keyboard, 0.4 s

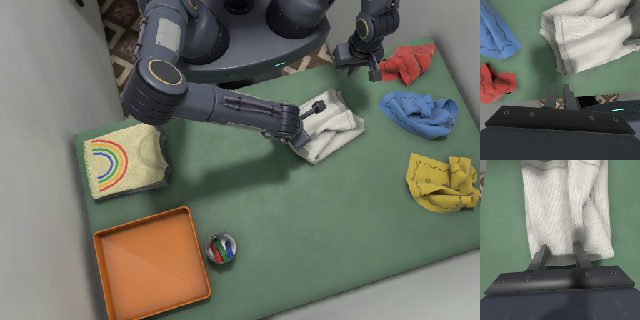R 159 961 330, 28 94 19, 56 0 -83, 50. L 290 881 476, -1 100 0, -99 -1 -12, 12. Base. Camera 984, 0 97 25, 100 0 0

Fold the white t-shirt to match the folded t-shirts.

L> d10 s26 e14 z31
